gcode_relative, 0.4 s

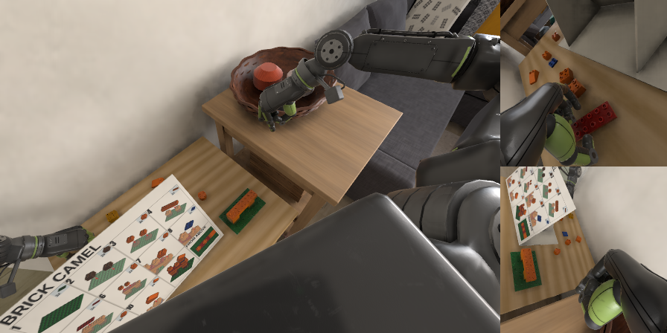R 399 -253 1020, 0 -1 -100, 38 92 -1, 0, tips 21 44 80, 17 46 124, 6 44 74, -10 41 66, -23 38 59. L 421 398 712, -1 1 -100, -6 100 1, 27, tips 16 -18 106, 16 -76 107, 6 -43 74, -10 -40 66, -21 -39 59. Base. Head -26 58. Camera 85 -30 1424, 48 -23 -85, -44 -90 0

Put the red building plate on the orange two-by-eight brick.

T2 G91 G1 X0.1 Y-0.3 Z-14.1 A0.0 B0.2 C0.3 S27.5
